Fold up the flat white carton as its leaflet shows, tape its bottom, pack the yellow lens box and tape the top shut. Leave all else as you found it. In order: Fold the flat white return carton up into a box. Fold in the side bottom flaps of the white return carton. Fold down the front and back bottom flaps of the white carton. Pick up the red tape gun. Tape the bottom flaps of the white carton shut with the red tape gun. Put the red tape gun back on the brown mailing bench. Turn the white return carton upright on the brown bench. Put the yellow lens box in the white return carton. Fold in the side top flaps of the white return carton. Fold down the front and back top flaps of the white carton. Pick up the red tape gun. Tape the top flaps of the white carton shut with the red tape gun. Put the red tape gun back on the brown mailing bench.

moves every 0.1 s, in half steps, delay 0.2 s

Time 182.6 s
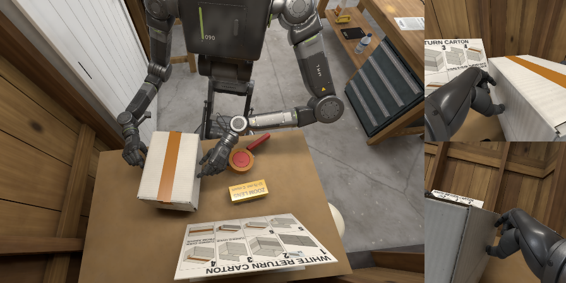C563 R430684322552553433495423436034t513513624i514580625m506544574r490540566l479539560e431674440 L481685317432569476506538592034t513487625i514420625m506457574r490460566l478461560e593648358

Rt503500500 Lt504500500
Ri502500501
R510484497507496498500t504500501 L493486500509504505500t505500500
R509458495522492491500t505499501i503500501 L494460495523506510500i502499500
R507440490533488487500 L494442495535506514500t506500500e514450465
R507436490538486484500t506499500 L492438497539506515500e514444463
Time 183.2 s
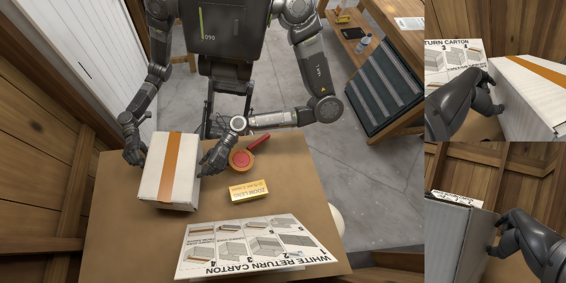C563 R430683321553554435494426433033t512514624i514580626m506544574r490540566l479539560e426673440 L481684316431569479506534594034t512487624i514420625m506457574r490460566l478461560e594646356

R508448493536486482500t506499500i503499500 L493448500541506516500t507499500e512450469
R508458493537486481500t507499500 L493456500539504518500t508499500e509456475
R510468493537488481500 L493466500539502518500i502500501
R510474493537490481500t507498500i503499500 L493472500539502518500t509499500i503500500
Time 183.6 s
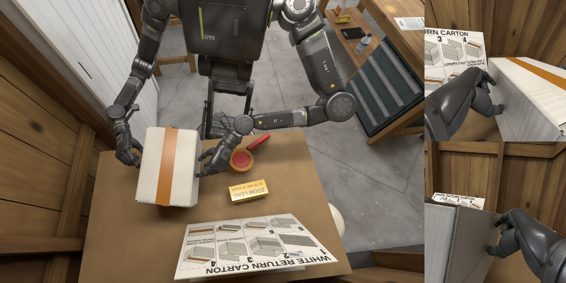C563 R429672320563562453493444417033t513514624i514581626m506544574r490540566l479539560e408664437 L481674316424565498507510599034t512487624i514419625m506457574r490460566l478461560e597636350

R510480493537492481500 L491478498541500519500
R510484493539492479500t507498500 L490480500541498519500t510499500i503500500
R511488496539492479500t508499500 L489484501541498516500t510499501
R511492496539494479500t508499501 L489488501541496516500
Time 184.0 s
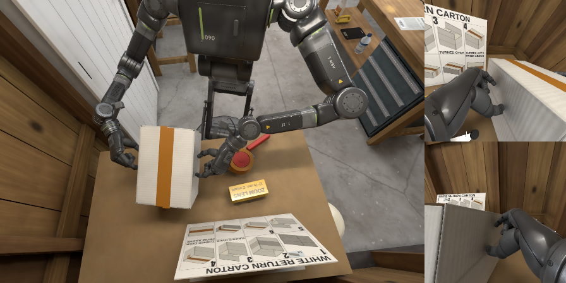C563 R428667319573563472492467406034t514513624i515581625m506544574r490540566l479539560e400657430 L481669315418555514506484598034t513487624i515419625m506457574r490460566l478461560e599630348

R511498496539494479500 L488492503541494516500i501500501
R514502495539496479500t508498501i502498501 L488498503539492515500t510498501
R512506497537498478500 L488502503539492515500e489490489
R512510497537500478500 L486504505539490515500t510497500e487492490
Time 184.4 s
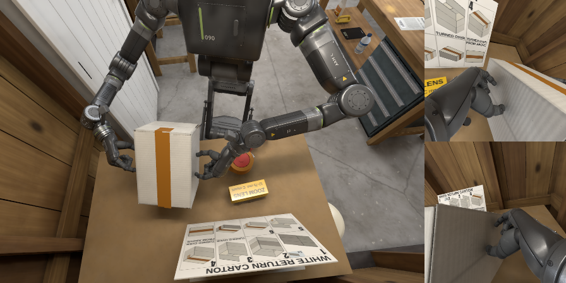C563 R427666318581557490492493401034t514514624i515581625m506544574r490540566l479539560e396653423 L481668315413542525506458591034t514488624i516420625m506457574r490460566l478461560e599626346

R512514497537500478500t508498500 L486510505539490515500t510497500i500499500e485496491
R512516497539500479500t508498500i502498500 L485512506540488513500
R514522498539502479500 L484518505540486510500i499499500
R514526498539504479500 L484522505540486510500t509497500
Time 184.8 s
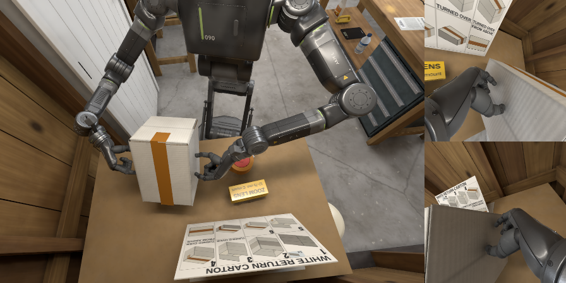C563 R427668317589546502492519402034t515514624i515581626m506544574r490540566l479539560e396650417 L480670314408527529506437577034t515488624i516420626m506457574r490460566l478461560e598624345

R513528500537506478500t507497501 L485526506540486508500t508496500
R513526500537506481500i502497500 L484524508540484508500
R514520501537508481500 L484516508541484506500
R516510499536508482500 L484508508541484506500t506495500i500499500
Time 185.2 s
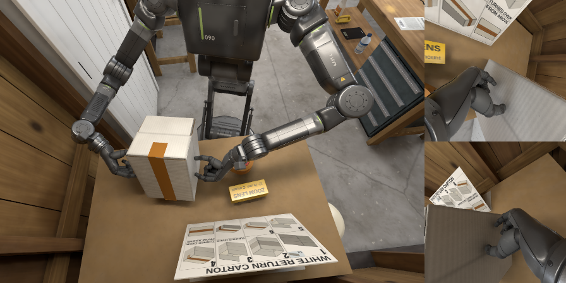C563 R426674317594532509493545411034t516514624i515581626m506544574r490540566l479539560e397649412 L479674314404513526504419558035t517488624i515420626m506457574r490460566l478461560e597627345

R516504499538508484500t505498500 L484502505540484503500t504495500e483504492
R513500500538510484500 L482500507539482502500t502495500
R513502503538510484500t502498500i501498500 L483498509540482500500t501495500
R513500503537512485500 L483496509540484500500t499494500
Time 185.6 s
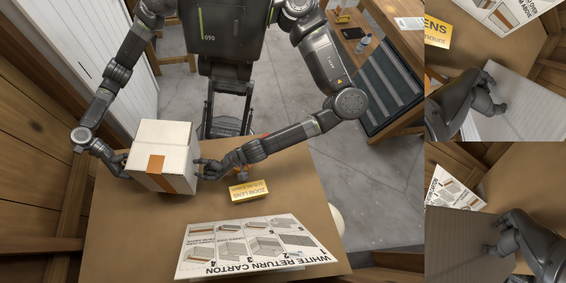C563 R425676317598519510494566425034t519513625i516580625m506544574r490540566l479539560e398648407 L479676314402503517503407535035t520488624i515419626m506457574r490460566l478461560e596629346

R513498503537512485500t501498500 L483496509538484499500t498495500
R513500503538512486500t500498500 L484498508540484498500t498495500i500501500
R513498503537512488500t500498500 L484496508538482496500t498496500
R515498504539512489500t499497500 L485494506538482496500t498496501
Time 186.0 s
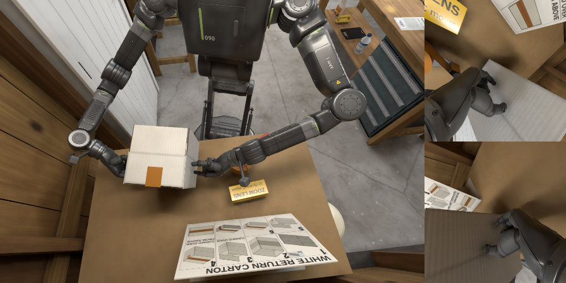C563 R424677317600508503495583445034t518513624i516581625m506544574r490540566l479539560e397646405 L477676315400499505501401510034t519486624i515418626m506457574r490460566l478461560e595630345

R514500505539514489500e498490493 L485498509539484495500i500502500
R514506505537514491500i500497500 L485504509539484495500
R513508503537514491500t500497500 L484506508539484492500t499496500
R513510503538514494500 L484506508537484491500
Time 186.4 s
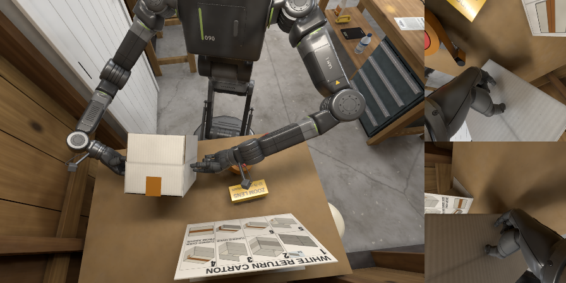C563 R423678317600501495497595469034t516514624i516581625m506544574r490540566l479539560e397644404 L477676315400501494500401484034t516487625i515419625m506457574r490460566l478461560e593629345

R515508504538516494500t499497501 L485506506539484489500t499496499
R514510505538516496500i499497501 L484508508539484489500e472490484
R515512507538516496500 L485510509539486489500e471490482
R515514504538514496500t499498500 L485512509539486489500i500502500
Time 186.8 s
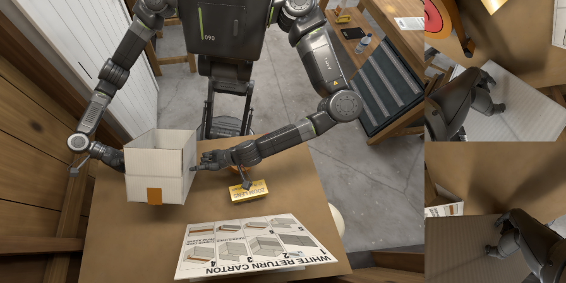C563 R423681318599500483499600493034t516513624i516580625m506544574r490540566l479539560e397644404 L476679315402510483498409459034t516487625i515419626m506457574r490460566l478461560e590628343

R518518503540516498500 L485514506540486488500t497496500
R518520503538516499500t499498500 L486516505540488488500i500503500e461488482
R518522503538516499500 L486520505538488486500t497497500e454472475
R519524502538516499500 L486522505538488486500i500504499e448464470
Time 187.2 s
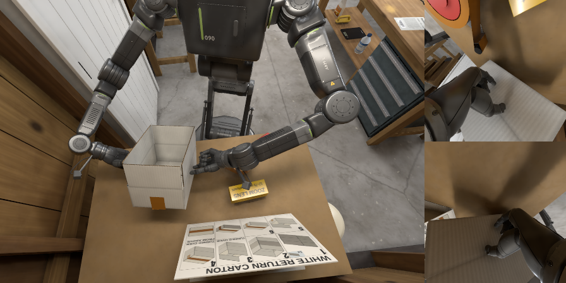C563 R422685318596505473500598520034t516513625i515580626m506544574r490540566l479539560e397643402 L476683315405523478496423437034t517486624i515418625m506457574r490460566l478461560e586627341

R519528502539514502500t498498500 L486528505537488485500t496497499e447470474
R519534502538514504500i500498499 L488534503537490485500e442486481
R519544502539514505500i500498499 L486542502538492484500i499503500e434500487
R519554502541514506500 L486552502539492485500e426514494
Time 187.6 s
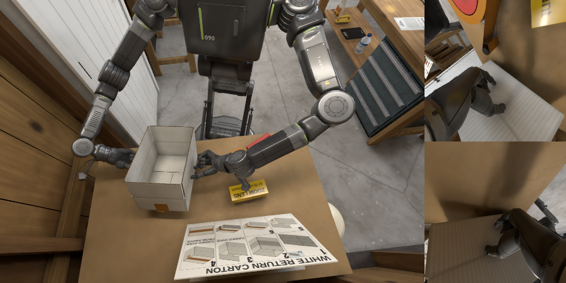C563 R422691319593515465502590544034t516513625i515580626m506544574r490540566l479539560e399643399 L476689315410539478495441419034t517487624i516419625m506457574r490460566l478461560e578621336

R508542499532510504500 L493542502530494488500t495496500e441518498
R491518498t497500499 L508518503516498495500i499504501e477508500
R480486500498498499500t497501499i499500500 L520486503500502503500t495497500
R476456502484490495500i500502500 L530458503484506511500t498499500i500499500
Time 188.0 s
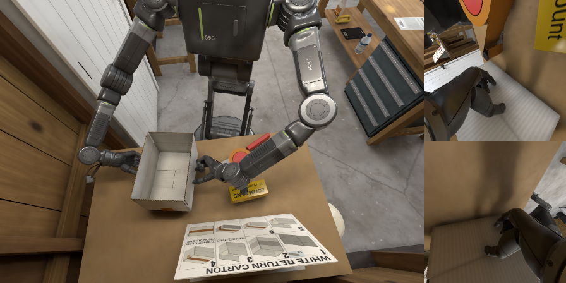C563 R422701319589526462504577563035t516511625i515578625m506544574r490540566l479539560e404641391 L475699315416552484494461408032t515486624i515421625m506457574r490460566l478461560e569623336

R479436501473486492500t501501500 L530438500474508518500t502502500i500498500
R480428500469484491500 L529430502470510522500t503503501
R486444499475486493500 L523446503477508517500t503503500i500498500
R493468500t501501500 L514468501
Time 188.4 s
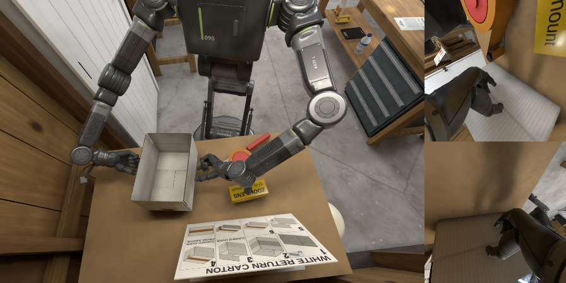C563 R418693319592519466503584554035t514512624i515580625m506544574r490540566l479539560e400639393 L480691315411543482494451413031t513485624i515421625m506457574r490460566l478461560e581618336

hold
R502498501498500499500 L500498500
hold
hold
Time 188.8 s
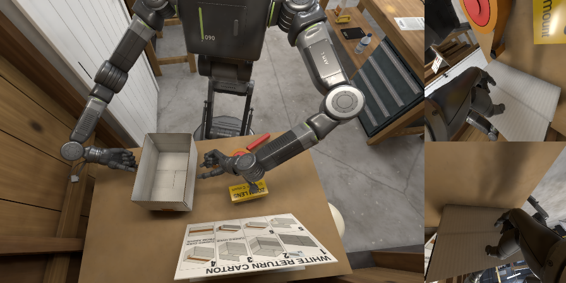C563 R416687319594514469502588547034t515513624i515580625m506544574r490540566l479539560e399638393 L482685315409536481495444417034t515487624i515420625m506457574r490460566l478461560e585617337

hold
hold
R500496503
L503498502
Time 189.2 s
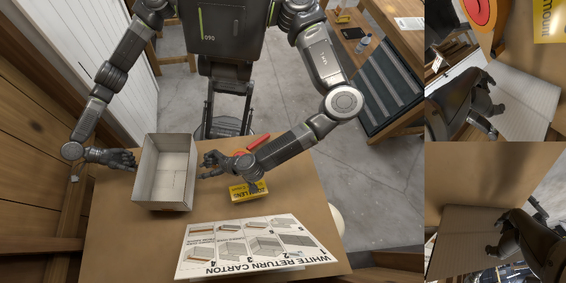C563 R416687319594513469503588547034t515513624i515580625m506544574r490540566l479539560e399638393 L482685315409536481495445417034t515487624i515419625m506457574r490460566l478461560e584617337

hold
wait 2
R497494500484500501500 L512488497490514500500
R491490498468498503500 L525476494483526499500
R486488499459498504500 L531468489478532499500
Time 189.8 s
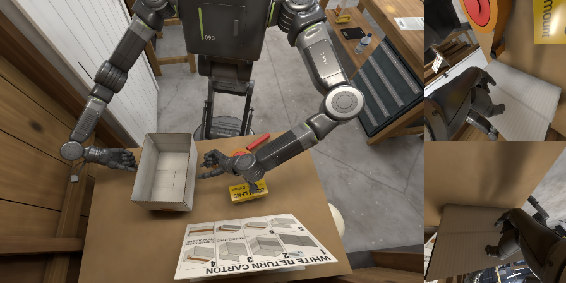C563 R416687319594512469503590544034t515513624i515580625m506544574r490540566l479539560e399638394 L483685315408536483493443418034t515487624i515419625m506457574r490460566l478461560e585617337

R485486496458498503500 L532468492478532499500
R485486496458498503500 L531468489478532499500
R485488496458498503500 L531470489480532497500
R485488496456498504500 L530468488480532497500
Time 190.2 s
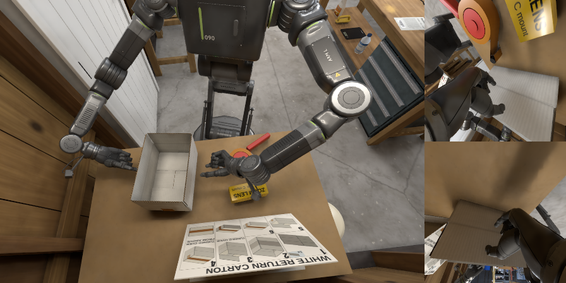C563 R412684318594505468500599517034t515513624i515580625m506544574r490540566l479539560e396641402 L489679314406535498476432431034t515487624i515419625m506457574r490460566l478461560e587612336

R485488496458498503500 L531466489478532499500e504468495
R485486496458498503500e493508522 L531464489478532499500
R487488497458498503500 L533462490478532499500
R490486497458498508500 L534460488480532497500
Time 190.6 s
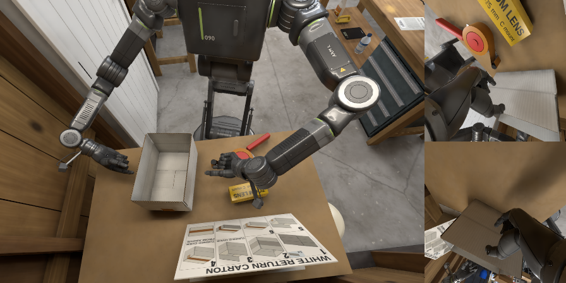C563 R409682317595498469498599488034t515513624i515580625m506544574r490540566l479539560e394644407 L494673311408537513461423448034t515487624i515419625m506457574r490460566l478461560e588606335

R492486497459500511500 L534460488480532497500
R492480497460502512500 L534458486480532497500
R491482498460502512500 L534456486478532499500
R491482498459502514500 L535454487477532497500
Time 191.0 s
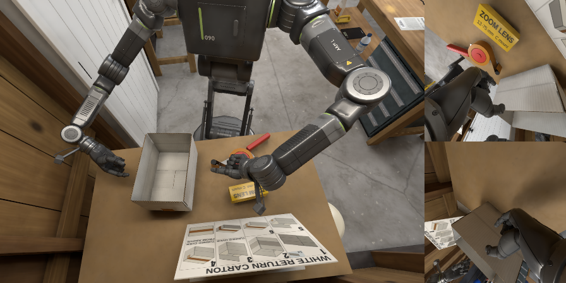C563 R407680316595496470492592461034t515513624i515580625m506544574r490540566l479539560e394646413 L501665309413542527451418469034t515487624i515419625m506457574r490460566l478461560e589601335

R494482498459502514500 L535452487478532496500
R494482498457502513500 L538448486478532496500
R494482498460500512500 L537448485478530496500
R496482499461502515500 L539448485479530494500
